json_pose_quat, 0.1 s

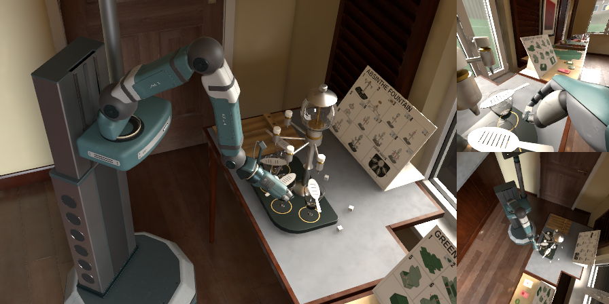R 588 123 165, 34 56 -76, 85 -53 -1, 4, tips 15 33 124, 16 59 125, 6 45 64. Base. Camera 837 -1051 1415, -27 69 -67, 92 40 4
{"arm": {"position": [0.588, 0.123, 0.165], "rotation": [0.172, -0.820, -0.454, -0.302], "gripper": 0.004, "thumb": [0.015, 0.033, 0.124], "index": [0.016, 0.059, 0.125], "middle": [0.006, 0.045, 0.064]}, "base": [0.000, 0.000, 0.000]}

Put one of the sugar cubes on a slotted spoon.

{"arm": {"position": [0.564, 0.149, 0.182], "rotation": [0.187, -0.807, -0.465, -0.312], "gripper": 0.000, "thumb": [0.016, 0.040, 0.122], "index": [0.017, 0.053, 0.124]}}
